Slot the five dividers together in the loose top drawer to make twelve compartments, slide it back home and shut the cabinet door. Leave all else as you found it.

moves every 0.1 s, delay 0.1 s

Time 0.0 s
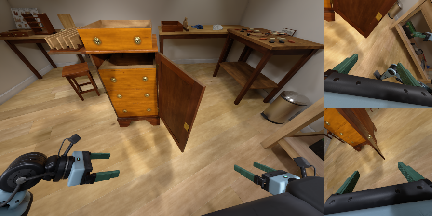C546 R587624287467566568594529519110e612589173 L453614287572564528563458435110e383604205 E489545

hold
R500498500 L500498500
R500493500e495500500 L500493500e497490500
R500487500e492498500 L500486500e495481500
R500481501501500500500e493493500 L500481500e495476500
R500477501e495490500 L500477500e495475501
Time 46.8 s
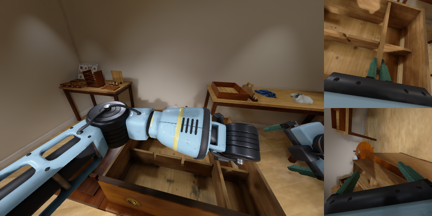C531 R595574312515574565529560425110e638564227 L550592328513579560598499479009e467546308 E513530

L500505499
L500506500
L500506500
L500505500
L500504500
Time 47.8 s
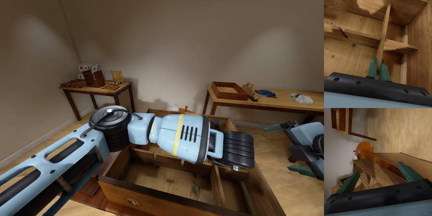C531 R595574312515574565529560425110e638564227 L550598328513579560598499479009e468550308 E513530

L500505500e500499500
L500505500
L500503500
hold
hold
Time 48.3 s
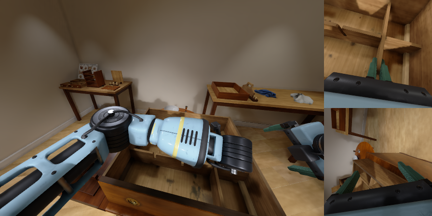C531 R595574312515574565529560425110e638564227 L550600328513579560598499479009e468550308 E513530

L500500500500500500500
hold
hold
hold
L500500500500500500515
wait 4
L499491498
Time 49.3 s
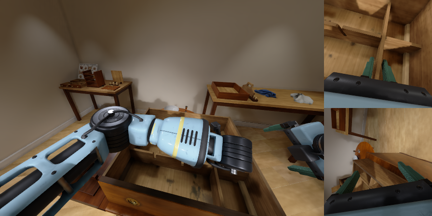C531 R595574312515574565529560425110e638564227 L550600328513579560598499479024e468550308 E513530

L499480495
L498467493
L498457493
L494452494
L488452495
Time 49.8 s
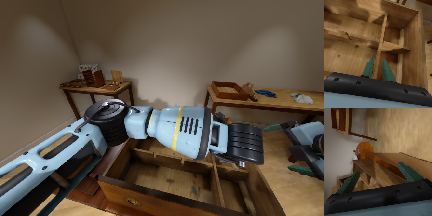C531 R595574312515574565529560425110e638564227 L549584325513579560598499479024e466540308 E513530

L474464500
L458480504
L449493507
L446498508e447498509
L446501508e446501506
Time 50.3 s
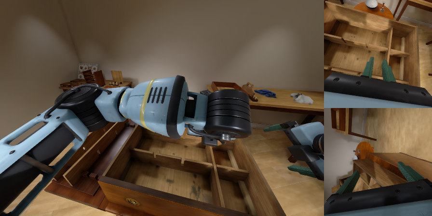C531 R595574312515574565529560425110e638564227 L530570326514579560598499479024e445535312 E513530

L447501508500501500500e446503502
L446502508e444504498
L446500508
L447501508
L447501508
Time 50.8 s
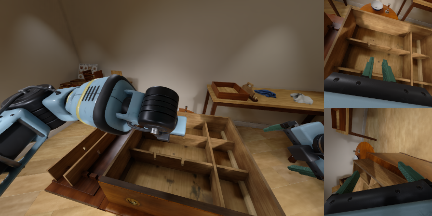C531 R595574312515574565529560425110e638564227 L501571330515578560597499478024e414538310 E513530

L447500508
L447500508
L447500508e447507472
L447500508e449505467
L447500508500501500500e453508463
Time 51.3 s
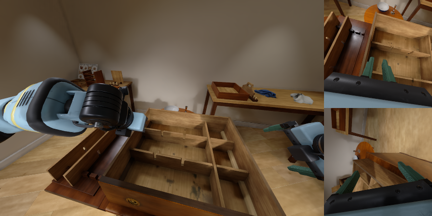C531 R595573312515574565529560425110e638564227 L471570334515578560597499478024e385541296 E513530

L447500507e457509460
L447501507e461508458
L447500508
L448504508
L451510507
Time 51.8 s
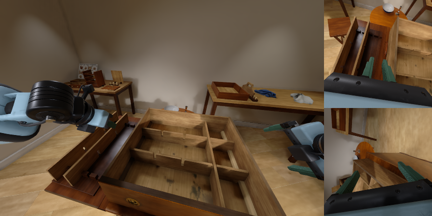C531 R595574312515574565529560425110e638564227 L440571339516578560597498477024e364547273 E513530

L463521505
L478532503
L490533502
L497526501
L500515500
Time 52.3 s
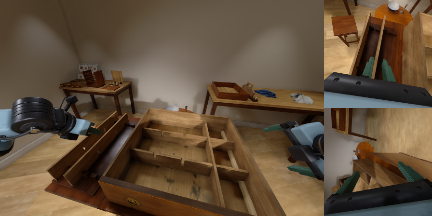C531 R595574312515574565529560425110e638564227 L428585341516578560597498477024e358551262 E513530

hold
L500501499
hold
hold
L501507506499501501500
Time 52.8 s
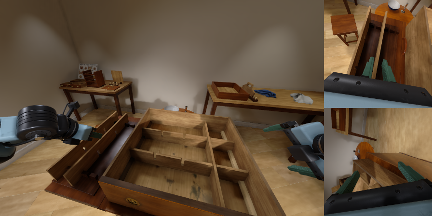C531 R595574312515574565529560425110e638564227 L428587341516578560597499477024e358551262 E513530

L503515512
L504519515
L504519515
L504518513
L503517512
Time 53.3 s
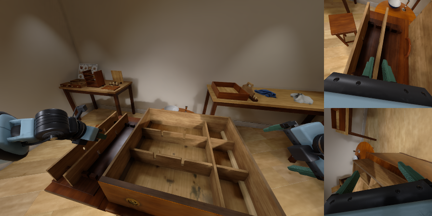C531 R595574312515574565529560425110e638564227 L430595348515579560597499476024e361553268 E513530

L503514511
L502512509
L501507505
hold
hold
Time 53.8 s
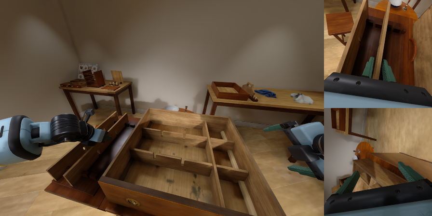C531 R595574312515574565529560425110e638564227 L431601352515579560597499476024e363555271 E513530

L500500500500500500476
hold
hold
hold
hold
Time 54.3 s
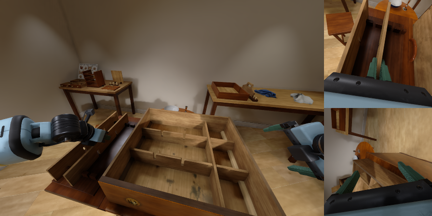C531 R595574312515574565529560425110e638564227 L431601352515579560597499476009e363555271 E513530

hold
L500489500
L500477500e499490500
L500465501e501489501
L500457501500500500500
L500452500
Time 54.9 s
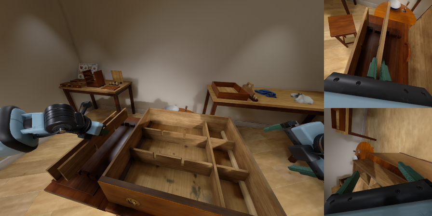C531 R595574312515574565529560425110e638564227 L431585352515579559597499476009e363551271 E513530

L502450500
L510451499
L519457497
L533473494e517486524
L544487492e523487529
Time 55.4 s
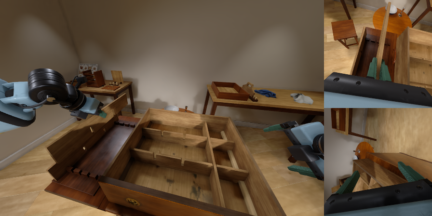C531 R595574312515574565529560425110e638564227 L442564350516579559597499476009e368545279 E513530

L550496491e528490532
L551500490e531492532
L551500490e534490531
L550501490500499500500e537491530
L550500490e539490528
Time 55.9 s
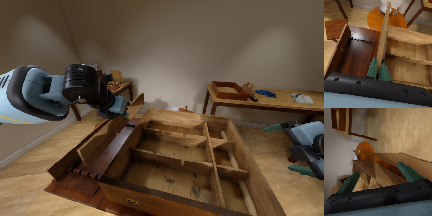C531 R595573312515574565529560425110e638564227 L469564345514579559597499477009e386539297 E513530

L551500490
L550500490
L550501490
L550501490
L550501490e548490513
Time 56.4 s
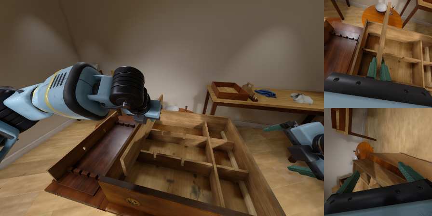C531 R595574312515574565529560425110e638564227 L497565339514580559597499477009e411536309 E513530

L551500490
L550500490501499499500
L547503490
L542505491500500500500
L527510494
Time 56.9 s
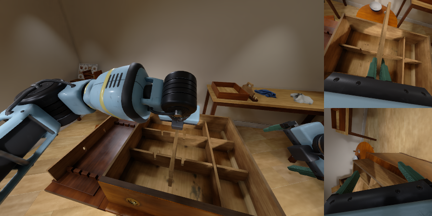C531 R595574312515574565529560425110e637564227 L520566335513579559598499479009e437533312 E513530

L512514497
L503511500
hold
hold
hold
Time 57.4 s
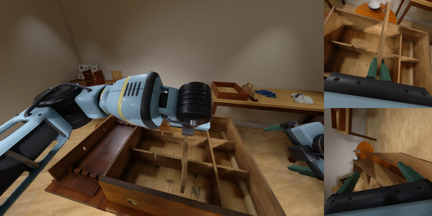C531 R595574312515574565529560425110e638564227 L524571334514579559598499478009e440535312 E513530

hold
hold
L500503499
L500507499500499500500
L500510499
L500511500
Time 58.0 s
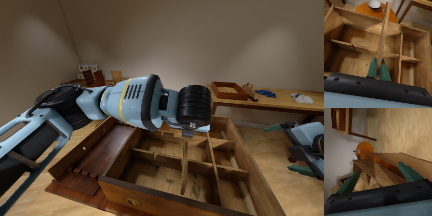C531 R595574312515574565529560425110e638564227 L524574334513579559598499479009e441536313 E513530

L500518500
L499524500
L500527500e499512502
L500527500e500510501
L500522499
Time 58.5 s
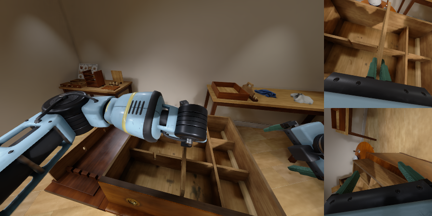C531 R595574312515574565529560425110e638565227 L524588334513579559598500479009e441543314 E513530

L500514499
L500509499500500500500
L500502500
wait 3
L500500500
L500501500
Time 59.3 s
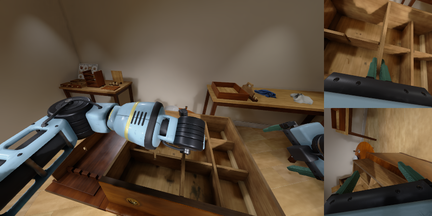C531 R595574312515574565529560425110e638564227 L524591334513579560598499479009e441545314 E513530

L500503500
L500504500
L500505500
L500505500
L500505500
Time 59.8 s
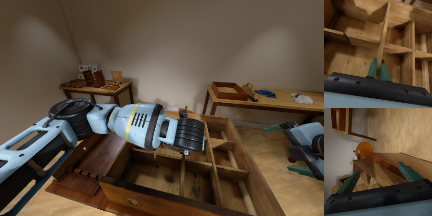C531 R595574312515574565529560425110e638564227 L524593334513579560598499479009e441547314 E513530

L500505500
L500505500
L500505500
L500505500
L500505500
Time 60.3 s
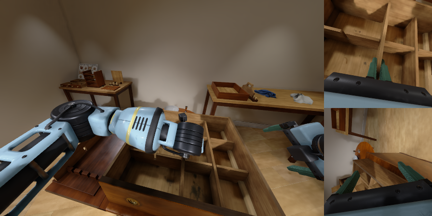C531 R595574312515574565529560425110e638564227 L524596335513579560598499479009e441548314 E513530

L500505500
L500506500
L500506500
L500505500
L500505500
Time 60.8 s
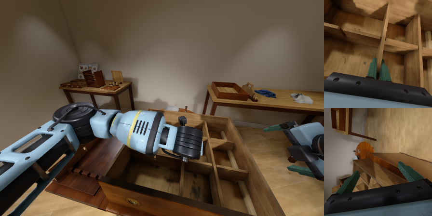C531 R595574312515574565529560425110e638564227 L524599335513579560598499479009e441550314 E513530

L500505499
L500504499
hold
hold
L500500500
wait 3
L500500500500500500515
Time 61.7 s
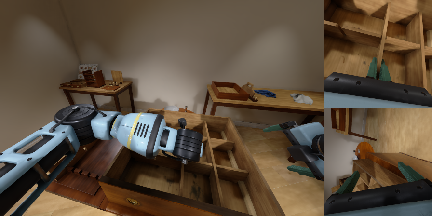C531 R595574312515574565529560425110e638564227 L524600335513579560598499479009e441551314 E513530

hold
hold
hold
L500496499
L499487497
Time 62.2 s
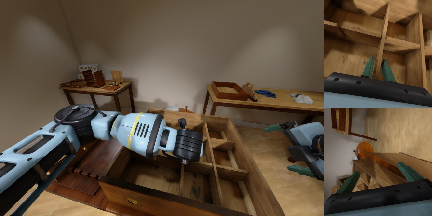C531 R595574312515574565529560425110e638564227 L524599334513579560598499479024e441551314 E513530

L498476495
L498465493
L497457493
L495452494
L487457497e487474497
